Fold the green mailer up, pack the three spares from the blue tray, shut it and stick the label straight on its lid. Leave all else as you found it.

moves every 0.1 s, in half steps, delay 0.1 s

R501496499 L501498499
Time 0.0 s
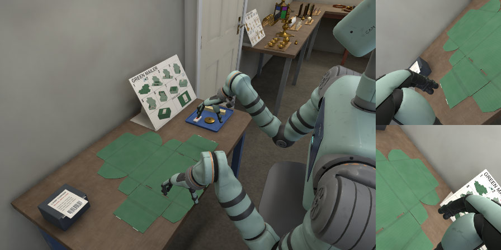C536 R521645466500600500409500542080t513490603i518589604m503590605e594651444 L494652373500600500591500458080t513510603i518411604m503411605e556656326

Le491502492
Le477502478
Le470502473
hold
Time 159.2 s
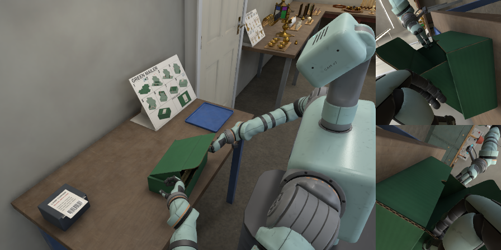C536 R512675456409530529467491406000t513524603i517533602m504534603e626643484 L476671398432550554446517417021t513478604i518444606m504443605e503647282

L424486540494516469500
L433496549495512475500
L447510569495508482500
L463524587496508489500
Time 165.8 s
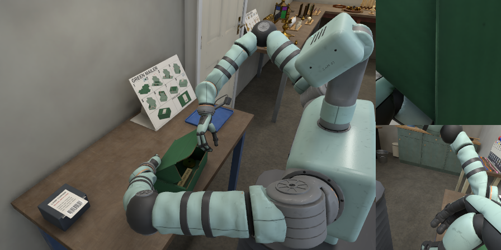C536 R520643420542584467432506427022t513522604i518557605m503557605e568562480 L460683436459570559441528425022t513479604i518444606m504443605e477617334

hold
R500496500i500501500
R490488506t500504500i500496500m500495500
R480482513500498500500
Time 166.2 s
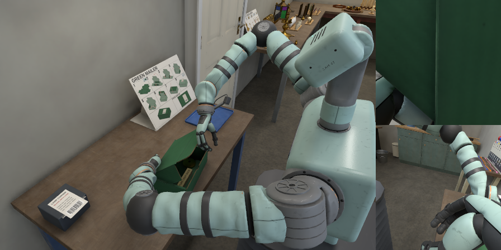C536 R520643420542584467432506427022t513522604i518557605m503556605e568562480 L460683436459570559441528425021t513478604i518444606m504443605e477617334

R475480516t500504500m500495500
R478484514500498500500t499504500i500496500m500497500
R497504504t500509498i500495499m500497499
R517528493t502522491i499486495m500492497
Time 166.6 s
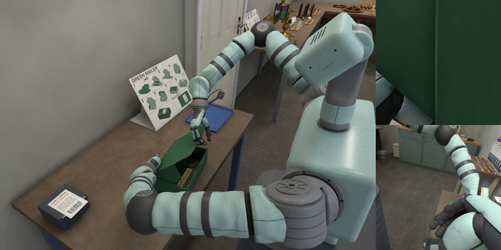C536 R515640423543584468433506426011t513527604i518552605m503550605e567562479 L460683436459570559441528425021t513478604i518444606m504443605e477617334

R526546490t504532483i499479490m501489495
R528552489t503521489i499486494m500492497 Lt500501500
R521546493t502509496i500491497m500498500
R511536496501500502500t500486504i501505502m499508503
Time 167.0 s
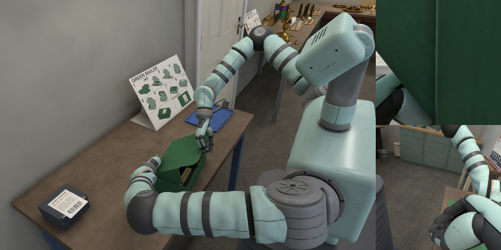C536 R520650421543584468433506426000t513541600i517546603m504543602e566566480 L460683436459570559441528425022t513478604i518444606m504443605e477617334

R505534497t500486504i501505502m499510503
R502538499502500503500m499511504
R497538502505502509500m499509503 Lt500499500i501499499
R487538505507502517500t500498501
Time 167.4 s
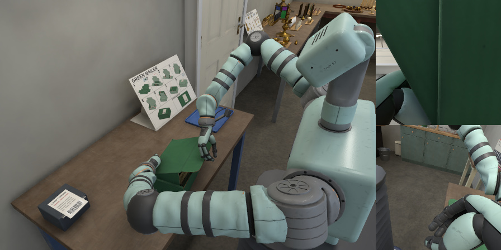C536 R522658421541586468434504425008t513529603i518550606m504549605e564571482 L459682436459570559441529424022t512479604i517444606m504443605e477617334

R480538509510502522500t500500501m499507502
R478536510511502524500m498506502
R473532513514502529500i500499500 Li502497501
R468528513515502535500t500501500m498510503 Li503496501
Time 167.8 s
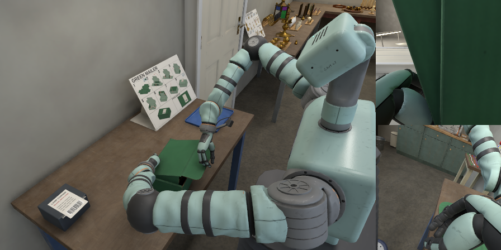C536 R519667422527593474433499426008t513528604i518551606m504547604e563576483 L459682436459570558442529424021t512478604i516445604m504443605e477617335

R470522512517500539500m498509503
R474518510517500539500m498508502
R477516508515502540500 Lt501501500i503497501
R479512507513502536500 L508504498499502503500i503498501
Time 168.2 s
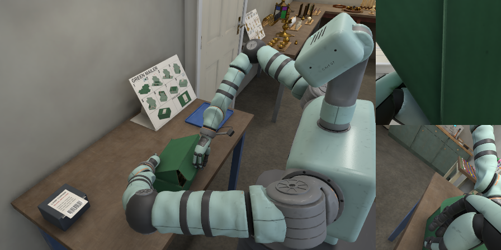C536 R512673425501599485435490425010t513528604i518550606m503552606e563580484 L459682436459570559441529424021t512478604i517443605m504443605e477617334

R487506505509500520500m499505502 Li503498501
R494500501504500507500m500504501
Rm500503501 Li503499500
Rm500502501
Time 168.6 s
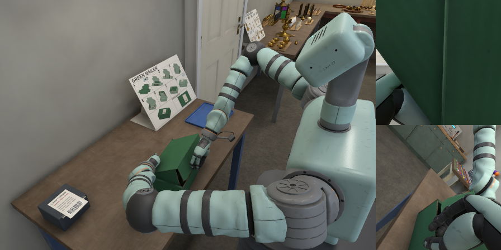C536 R509674426488599491436485425010t513528604i518550606m503553606e564582485 L459682436459570559441529425023t513478604i518442606m504443605e477616334

R500496500m500501501
R495498503503500505500 Li502499500
R489502504504500511500m500501500
R487504505505500513500m501500500
R487502505504500511500
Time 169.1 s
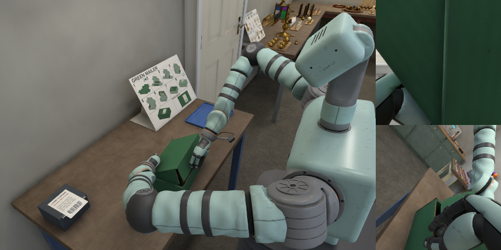C536 R508675426484598492437484424010t513528604i518550606m503552606e564583485 L459682436459570559441529425022t513478604i518443605m504443605e477617334

R490500503504500507500 Li502500500
Rm499500500
R500498500m499500500 L507506496t500499500
Lt499499500i502499501
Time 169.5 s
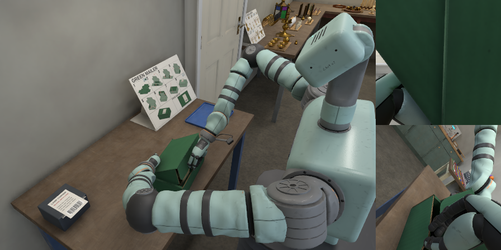C536 R506675427478597495438482424009t513528604i518550606m504551606e564584485 L459682436459570559441529425022t513478604i518443605m504443605e477616334

L508504498
Rm499500500 L510492501497500499500
L515480506497500495500i501500500
Rm499500500 L530470513502504495500
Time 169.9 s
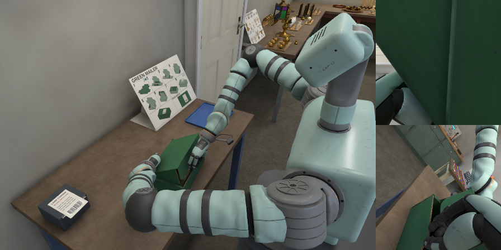C536 R506675427478597495438482424009t513528604i518550606m503551606e564585485 L460681436460571558442529424021t512477604i519443606m504443605e477616334

L547464515504506491500t500501500
L550460504496506477500
L549458489488504466500
L550456479485500460500i499500500e497408520
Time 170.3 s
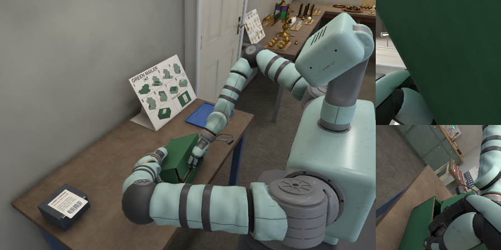C536 R506675427478597495438482424009t513528604i518550606m503550605e564584485 L470673438472576558443536426022t512478604i519443606m504443605e476610335

L554454474483500461500t501500500e501414513
R502500499500500504500m501500500 L558456472485500465500e504422507
R501500497503502510500 L558460472488500470500e506436506
R501498497506502510500 L541476484492500482500t504500500e505464504
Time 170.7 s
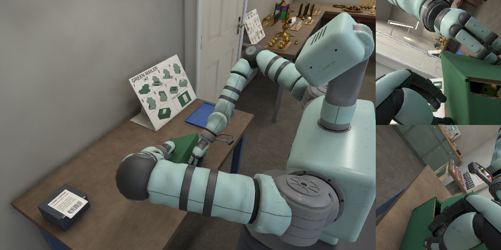C536 R506676427476597495438481424009t513528604i518550606m503550605e564585486 L482665433494587549454541421022t509478604i518443606m504443605e475592336

R503498498505502509500 L521492493e501494502
R503498498503500510500 L513506495t506501501
R503498498503500510500 L510514494t507501501
R509494495m499502500 L511520496t509502501
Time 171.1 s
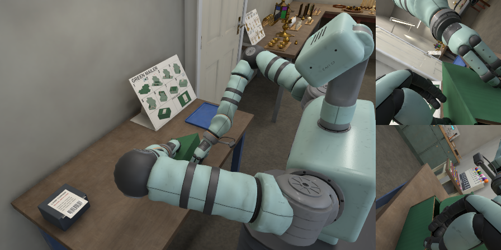C536 R506676427469595499439479424008t513528604i518550606m504549605e564586486 L486663431498589547457541420020t507476603i518443606m504443605e475588335

R515490494 L512524498t511503502
R522488495 L512530498t514505502
R529482498m499505501 L514538497t515507502
R533472518e534478516 L514544497t517510503i500502499
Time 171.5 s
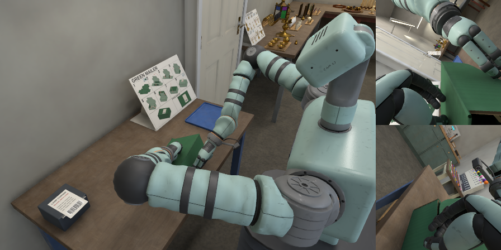C536 R511676426469595499439479424007t513528604i518550606m504547604e565586487 L487665430498588547457542420015t506470602i517441606m504443605e475591334

R531466540m498506501e551472522 L516550496t518513504i501504499
R521474550500508496500m500501501e550474520 L508530498t510510502i500501500
R502476556498518488500m500499500e535472510 L507522496t505508501
R491478558497522486500m501498500e524472503 L506516494
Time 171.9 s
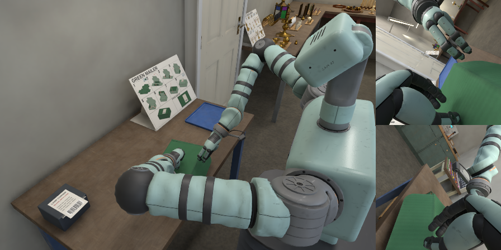C536 R516671435470595500435480426010t513528604i518550606m503552606e574581491 L489673430499589546457541420022t521478605i518443605m504443605e474599333

R489480559497520486500e522474502 L504518495t502507500
R488480561497520486500e517468497 L502518499t501508501
R488480557497520486500e507468492 L501518502t500509501
R493488536500514491500e504482495 Lt500510502
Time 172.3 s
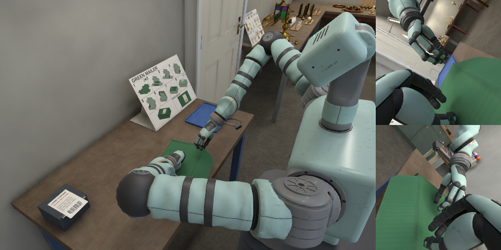C536 R513667448481598501423486438009t513529604i518550606m504550605e580574491 L490674429499589546457541420019t517475604i518443606m504443605e474600333

Re498494497 Lt500512502
R499498503500500500500 Lt500513502
Lt499514502
hold
